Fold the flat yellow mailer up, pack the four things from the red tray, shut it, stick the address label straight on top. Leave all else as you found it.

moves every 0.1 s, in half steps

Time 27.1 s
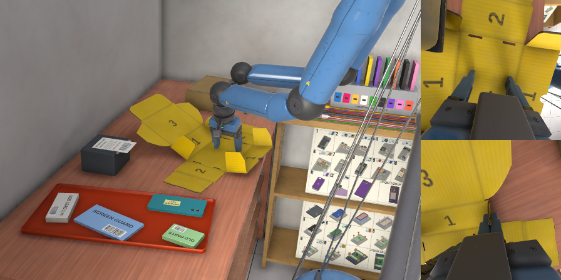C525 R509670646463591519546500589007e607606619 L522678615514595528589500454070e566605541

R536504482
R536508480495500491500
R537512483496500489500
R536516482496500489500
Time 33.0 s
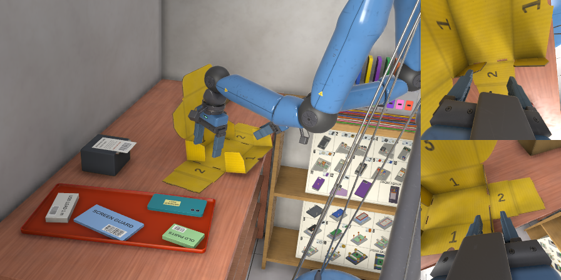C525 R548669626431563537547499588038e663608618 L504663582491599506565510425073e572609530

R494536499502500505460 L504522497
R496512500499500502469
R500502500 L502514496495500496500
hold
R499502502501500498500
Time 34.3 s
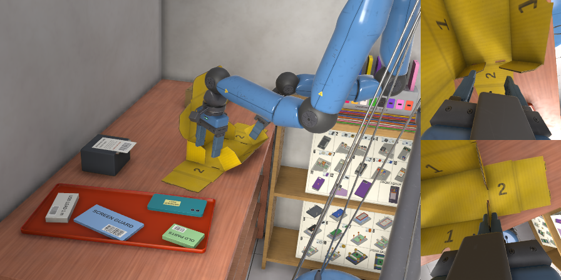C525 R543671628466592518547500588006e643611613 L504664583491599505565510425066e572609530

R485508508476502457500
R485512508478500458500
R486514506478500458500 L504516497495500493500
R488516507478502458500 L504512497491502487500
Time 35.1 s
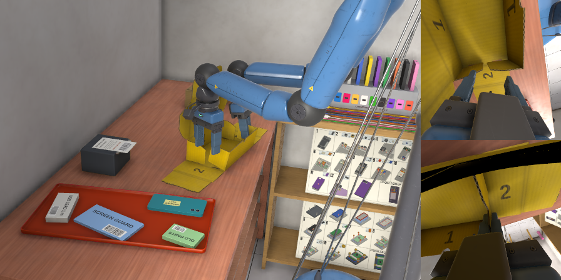C525 R538673630518598490547500588007e603605620 L504663583504600499566497425066e564606536

R485524508 L511514505487464489500
R490520506 L512516508489456495500
R494516504 L512516508492456498500
L507520504496470503500
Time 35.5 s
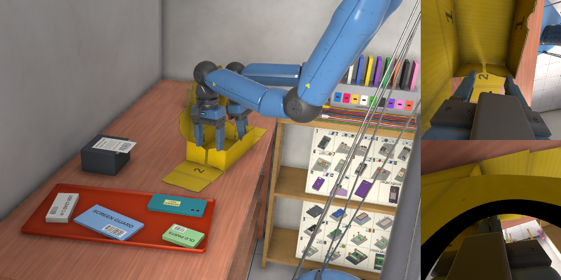C525 R536675631519598490547500588006e601604621 L506662585508600496585491448066e563606537

L503520499501486507500
L502520496505494509500
R497512501502500501520 L502520496505498509500
L504522495503500508500
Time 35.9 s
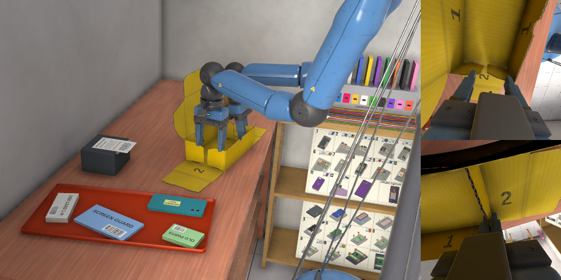C525 R536675632519598490547500588006e601603621 L506662585501600500588499453066e567607535

L504522495
R497510501
R497500501
R497470501
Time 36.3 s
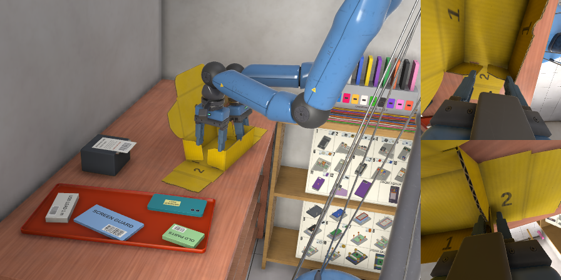C525 R536676632519598490547500588026e601604621 L506662585499600500588501453065e568608534

R500444500
R503418508503500504500
R509404522504500506500
R520428559505500509500
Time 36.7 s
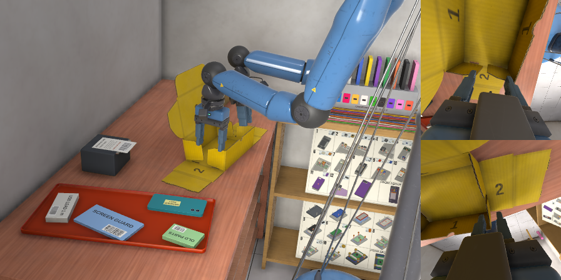C525 R537659634516598492547500588026e606605621 L507662585500600500588501453065e568608534

R529464595505500512500
R532502612507500512500
R529530614509500513474
R528558603508500511500
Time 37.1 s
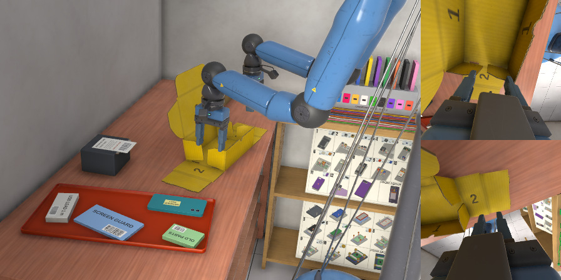C525 R543656653507600496547501588026e613607625 L507662585500600500588500453065e568608534

R524576587506500510500
R519578565505500507500
R516570545
R509546527
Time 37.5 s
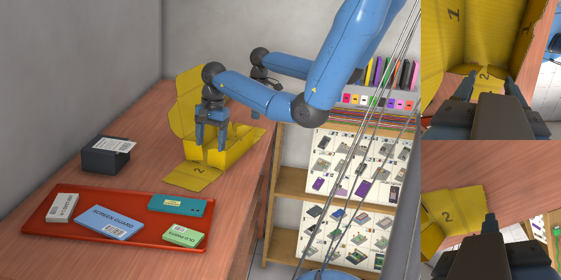C525 R549673671501600499547500588000e615608628 L507662585500600500588500453066e568608534

R501520512502500501500
hold
R497502501
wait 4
R498500499
hold
hold
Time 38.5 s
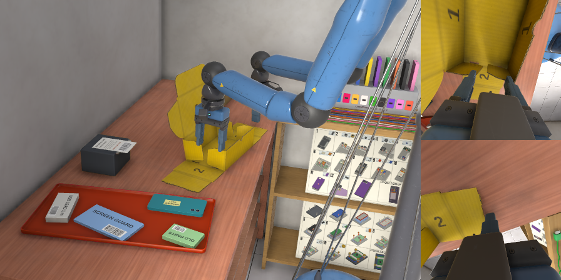C525 R550675673500600500547500588000e615607628 L507662585500600500588500453065e568608534

R487476489501500503500
R477450478504500506500
R466436465505500509500
R456436454505500512500
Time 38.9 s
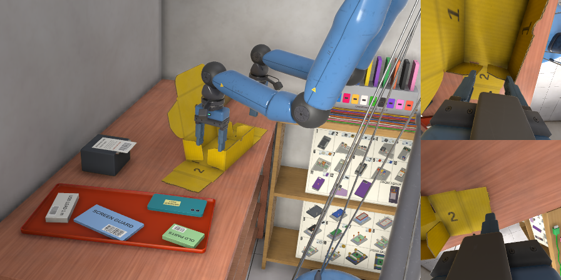C525 R547668669497600502547500588000e616608626 L507662585500600500588500453065e568608534

R445448444509500513500
R441464433508500515500
R437474429508498515500
R436482426508498515500
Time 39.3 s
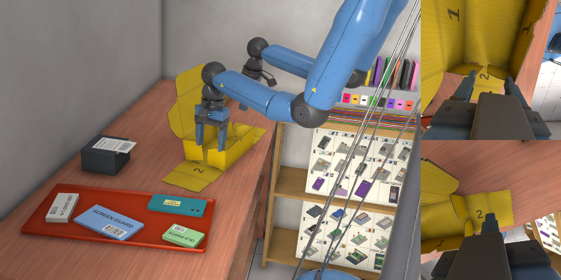C525 R533657654484598509547499588000e617609621 L507662585500600500588500453065e568608534

R439498428506500514500
R448514434505500513500
R463528457504500511500
R481538480504500506500
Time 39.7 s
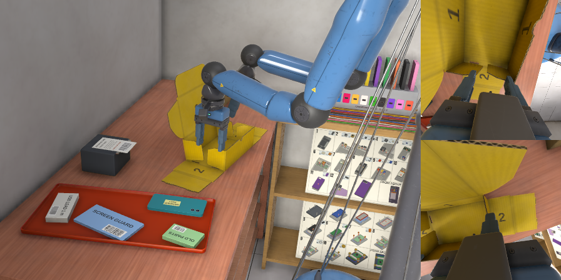C525 R523659640475596514547500588000e615609617 L507662585500600500588500453065e568608534

R497534492504500506500
R507522495505500509500
R512520495505500512500
R512520495505500512500 L502520496
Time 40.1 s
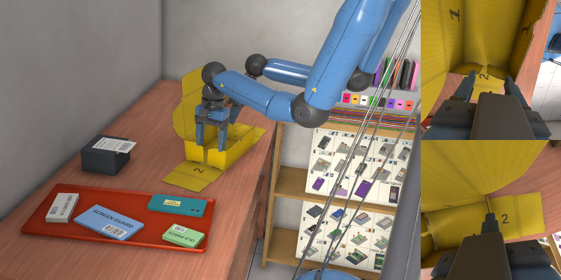C525 R524663638468593517547500588000e621610616 L507662585500600500588500453065e568608534

R511520496505498509500 L501516498503500504500
R507516499504498506500 L501512498502498505515
R502514501 L498510499
L497510501503500504500
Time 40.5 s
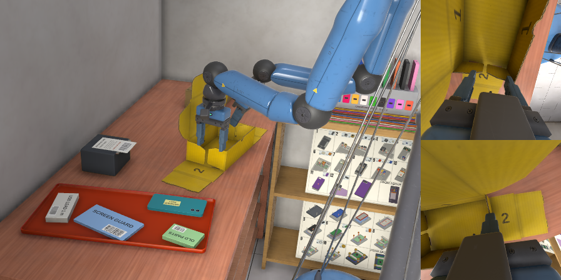C525 R526664637462590520547500588000e627611615 L507662585499600500589501454070e569608534

R499510502 L492510503
L488512505
L488514507
L490516506500500500500
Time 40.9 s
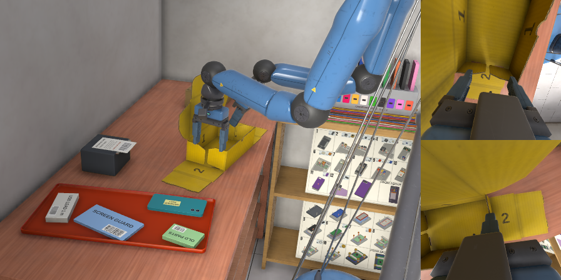C525 R526664637462590520547500588000e627611615 L505662586498600501588502453080e567607534

L494518504498500499500
L497520501499500497500
L500520500
L500520500
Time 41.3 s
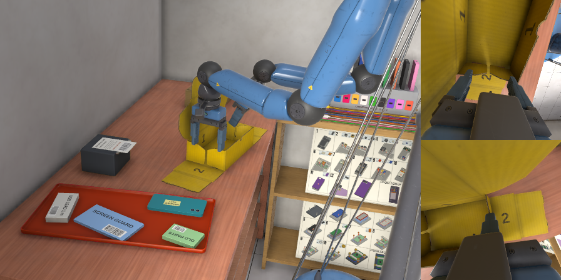C525 R526664637462590520547500588000e627611615 L505662586501600500588499453080e565607536

hold
hold
R508484511
R522460524498500495500
R539456552494500486500
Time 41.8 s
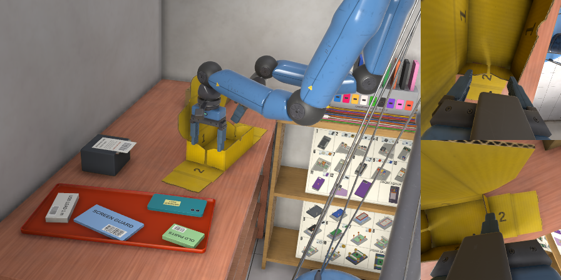C525 R528660640463591519547500588000e628611615 L504662586501600500588499453080e565607536

R558472577489500477500
R561500594484500470500
R557528601481500462500
R549558595481500462500
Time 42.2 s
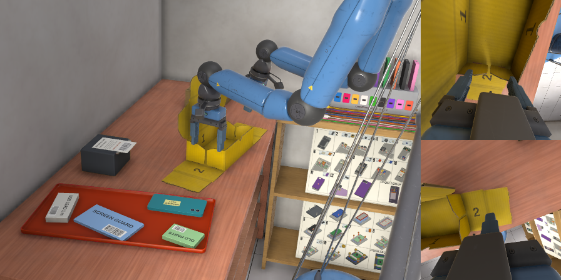C525 R539658656480597510546500589000e622610620 L504662586500600500588500453080e565607536

R539576579485500468500
R528572556490500480500
R519554538495502491500
R510532520
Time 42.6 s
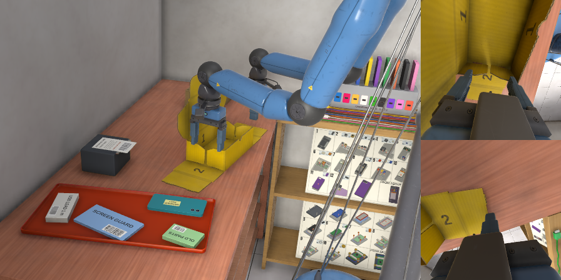C525 R548674672500600500547500588000e614607628 L504662586500600500588500453080e566607536

R501512507501500498500
hold
R497502501
hold
hold
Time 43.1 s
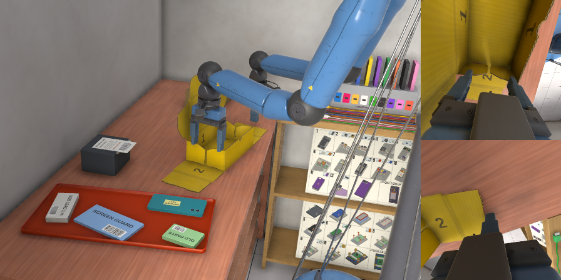C525 R548675673500600500547500588000e614607629 L504662586500600500588500453080e565607536

R499518502
R499532502
R496526498
R495514493
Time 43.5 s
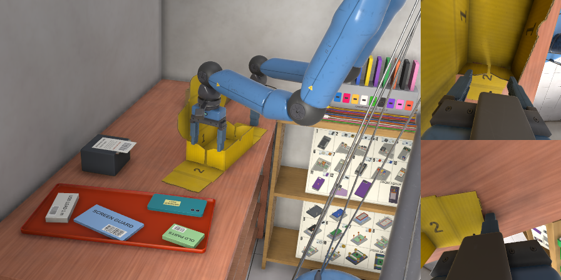C525 R548680673500600500547500588000e613607629 L504662586500600500588500453080e566607536

R491506487
R487504480
R490500484
R492494489497500501500
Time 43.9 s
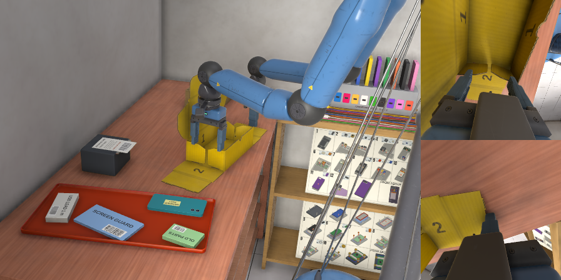C525 R547680671500600501547499588000e613607629 L504662586500600500588500453080e565607536

R494478490491500505500
R491462487482500509500
R486454478468500515500
R481452466455498523500
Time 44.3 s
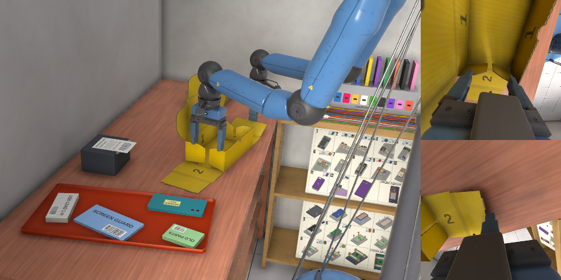C525 R546673669494599488547514587000e614607630 L504662586500600500589500454080e565607536

R472458453447498527500
R466468441446500529500
R464488433455500523500
R462508432471500515500
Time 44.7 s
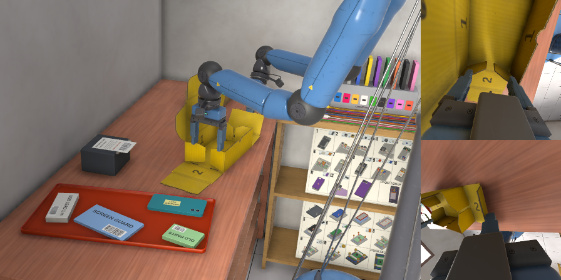C525 R540666657476585454540552576000e614606633 L504662586500600500589500454080e565607536

R470526452494500504500
R484544474514500494500
R502546505530500484500
R515542532540500477500
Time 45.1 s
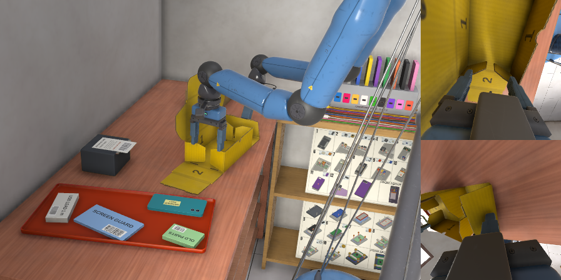C525 R537673652479589460541545579000e613607630 L504662586500600500589500454080e565607536

R516538535547500476500
R510532525548500475500
R501518507536500482500
R494508495520500490500
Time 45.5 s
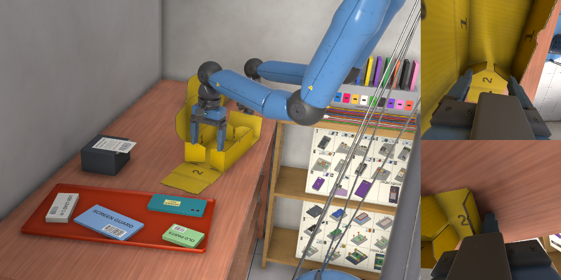C525 R540679657495599490546511588000e612607626 L504662587500600500589500454080e565607536

R492504489
R492502489
R493502492
hold
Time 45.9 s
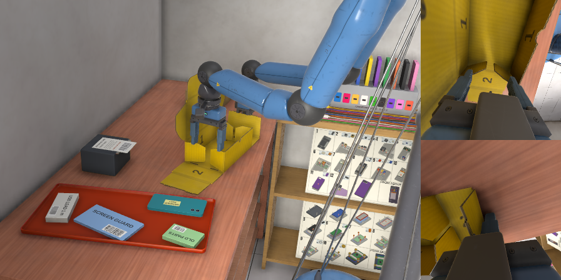C525 R539680655497600494546507588000e612607625 L504662587500600500589500454080e565607536

hold
hold
R495502496
R494502490497502501500
R492498489492502503500
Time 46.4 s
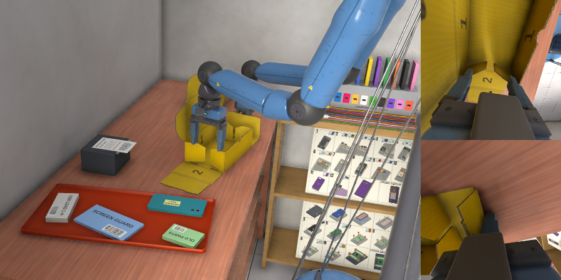C525 R538680654496600493546508588000e612607625 L504662587500600500589500454080e565607536

R495490493488500505500
R494478495479500512500
R493470492470500516500
R489466486462500519500
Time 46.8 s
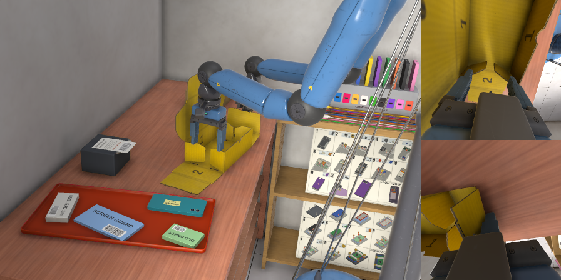C525 R538675652488597478545525586000e613607627 L504662587500600500589500453080e565607536

R488466483461500521540
R489472486467502522540
R491482491475502519540
R495492496481502515540
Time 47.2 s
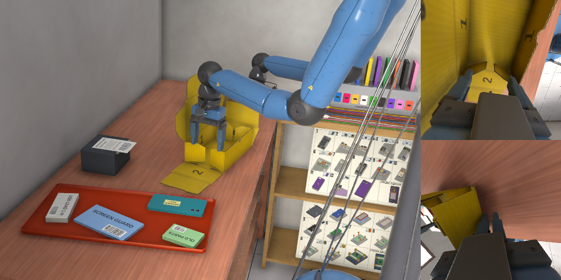C525 R536669649473585455539552576019e615607630 L504662587500600500588500453080e565607536

R497496496488504512527
R498490499490506511500
R498480499493504510500
R494468495496504509500
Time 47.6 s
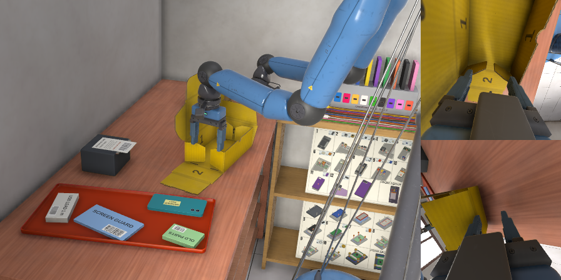C525 R536667649465579450537561570046e618608629 L504662586500600500588500453080e565607536

R491462487496504507500
R483470472
R473486456
R469498449504502500500
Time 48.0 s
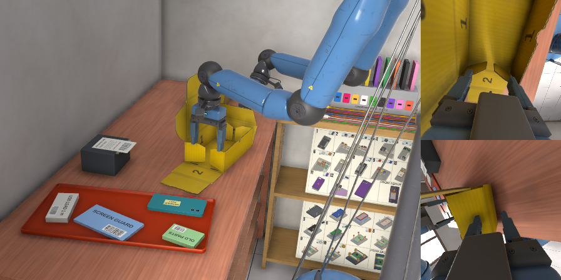C525 R533660643461577449536564568046e620609626 L504662586500600500588500453080e565607536

R471504450512504497500
R475506459521504493500
R481508471529502490500
R486512484539504488500
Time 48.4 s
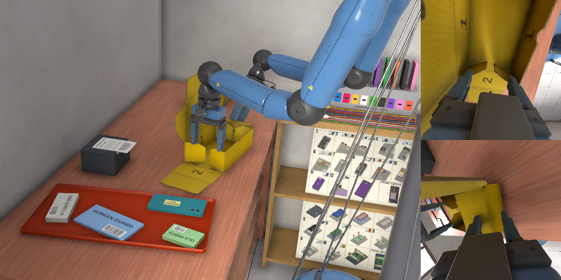C525 R528661635463584460540553575046e621610621 L504662586500600500588500453080e565607536

R487516496546504489500
R487522505548506492500
R485528508550506498500
R483534512548506506500
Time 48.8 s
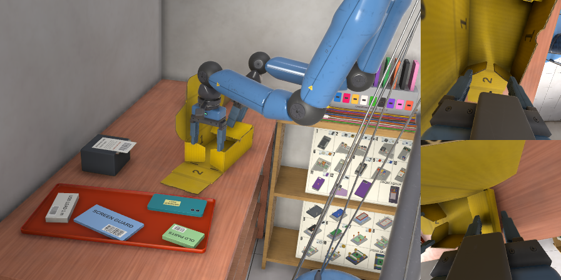C525 R525664634467594497545519587047e622610617 L504662586500600500589500453080e565607536

R482538514543504512466
R491546518533502510500 L504522497498500499500
R494546522522502509500
R491526518513502509500 L503522499
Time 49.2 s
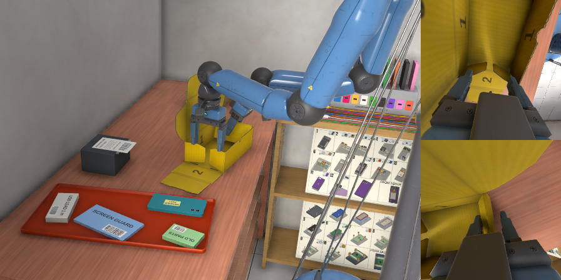C525 R522671636458589520546502589035e625611615 L504662586500600499589499454080e565607536

R498522517506500505500
R500524518504500502500
R502532519
R500538518
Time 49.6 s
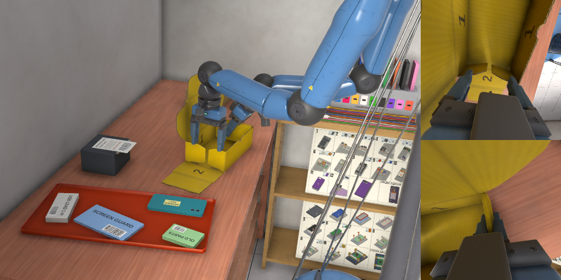C525 R521674637455586523546501589015e625611615 L504662586500600500588500453080e565606536

R499542515501500498497
R501534512
hold
hold
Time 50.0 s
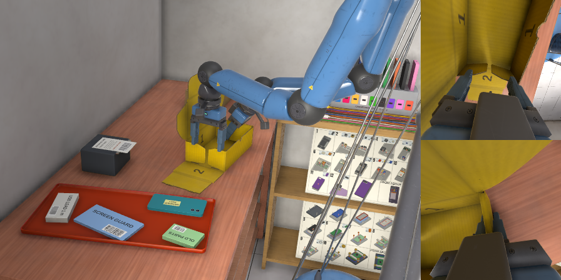C525 R521676638455586523546500589014e624610615 L504662586501600500589499454080e565606536

hold
hold
R499524511
hold
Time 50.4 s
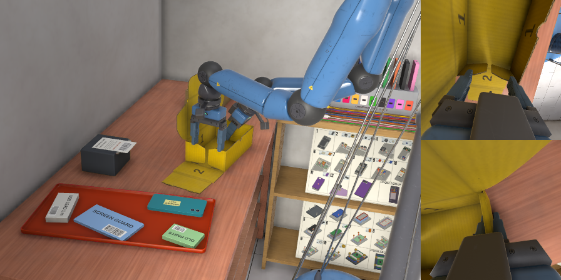C525 R521677638456587523546500589014e624611615 L504662586500600500589499454080e565606536

hold
R499530511500502500496
R499536511500502500509
R501542512
R501546512
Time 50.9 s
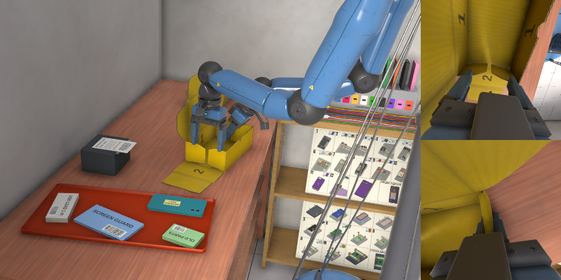C525 R521677638456587522546500589014e624610615 L504662586500600500589500454080e565606536

R499550511
R498554513
hold
R493508505498500499500 L490506506
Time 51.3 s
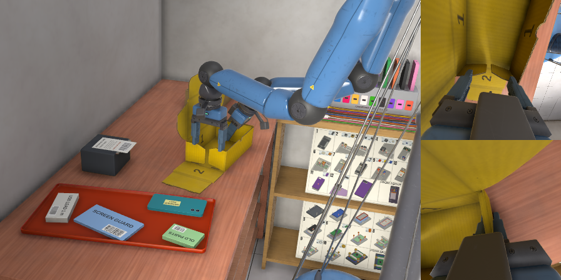C525 R521678638458588521546501589014e622610615 L505662586501600500589499453080e565606536

hold
R490508506503500504509
L500506500500500500500
hold
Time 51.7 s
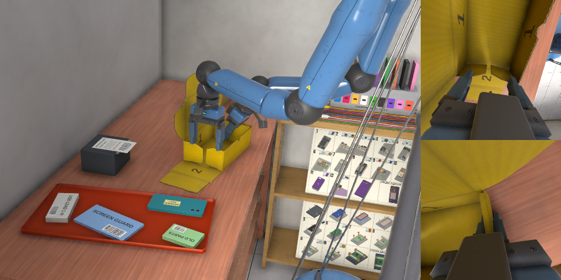C525 R520677638458588521546500589014e622610615 L503662587501600499589499454080e565606537

hold
hold
hold
hold
hold
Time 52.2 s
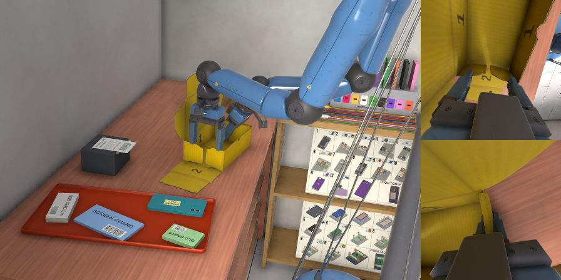C525 R520677638458588521546500589014e622610615 L503662587501600499589499454080e565606537

R496516503503500504508 L501508498
R493520505504500506500 L500508496
R490524506504500506500 L495510491
L490512488
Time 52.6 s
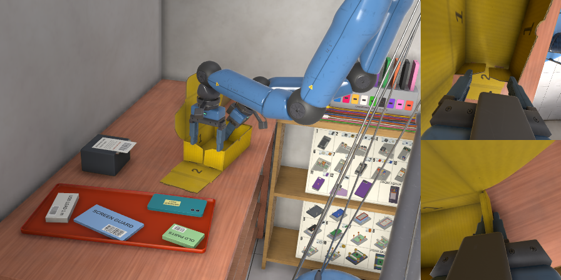C525 R520677638457587522545500589014e622610615 L504662585501600499589499454080e565606536

L481500489
L472486484500494500500
R493526505 L459482465500474500500
L452490443500452500460
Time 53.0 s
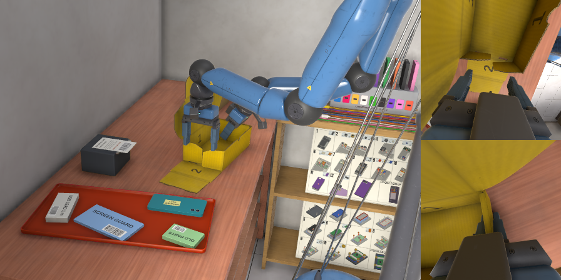C525 R519677638456587522545500589014e622610615 L497659578501600499594499466080e563606535

L454500435500434500460
L459508438500422500460
L463514444499418502500
L467518448497418501500
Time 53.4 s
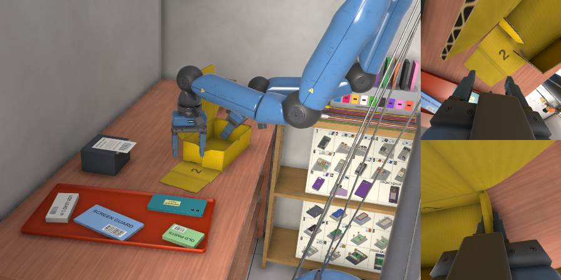C525 R519677638456587522545500589014e622610615 L490660564500600500597500525060e561606531

L472526453498420499460
L475534456500420500460
L477546455500420500460
L479554456500424500500
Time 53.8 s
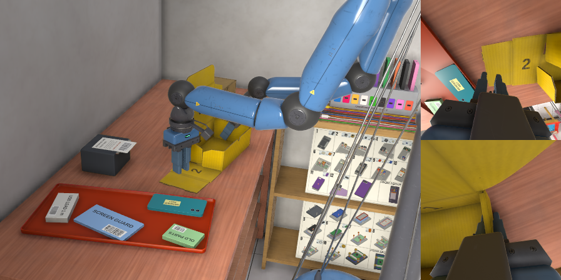C525 R519677638456587522545500589014e622610615 L486667555500600501570499571019e560606528

L479552461498442499500
L482544469498464499500
L487528485499484502500
L493512496
